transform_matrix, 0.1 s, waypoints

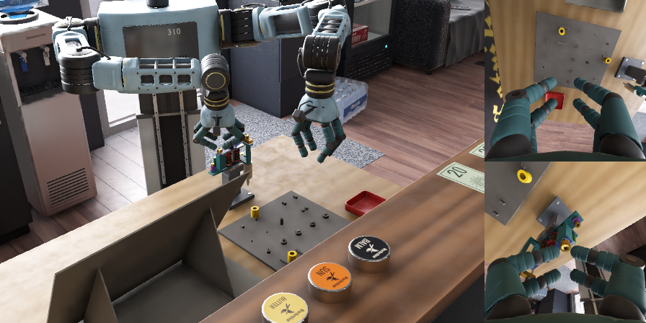R 342 125 976, -20 3 -98, -14 -99 0, 12, tips 19 -14 109, 19 14 109, -19 14 109, -19 -14 109. L 558 318 1059, 0 -1 -100, -72 -69 0, 24, tips 19 20 131, 19 -20 131, -19 -20 131, -19 20 131. Base. Camera 1593 21 1639, -86 11 -49, 14 99 -3
right matrix: 0.969 -0.138 -0.204 0.342 -0.135 -0.990 0.029 0.125 -0.206 0.000 -0.978 0.976; gripper: 0.012; thumb: 0.019 -0.014 0.109; index: 0.019 0.014 0.109; middle: -0.019 0.014 0.109; ring: -0.019 -0.014 0.109
left matrix: 0.692 -0.722 -0.001 0.558 -0.722 -0.692 -0.006 0.318 0.004 0.004 -1.000 1.059; gripper: 0.024; thumb: 0.019 0.020 0.131; index: 0.019 -0.020 0.131; middle: -0.019 -0.020 0.131; ring: -0.019 0.020 0.131
base: 0.000 0.000 0.000

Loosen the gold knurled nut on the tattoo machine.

right matrix: 0.687 -0.712 -0.144 0.348 -0.696 -0.702 0.150 0.138 -0.208 -0.003 -0.978 0.977; middle: -0.019 0.014 0.108; ring: -0.019 -0.014 0.108
left matrix: 0.699 -0.715 0.000 0.559 -0.715 -0.699 -0.005 0.319 0.004 0.004 -1.000 1.059; ring: -0.019 0.021 0.131
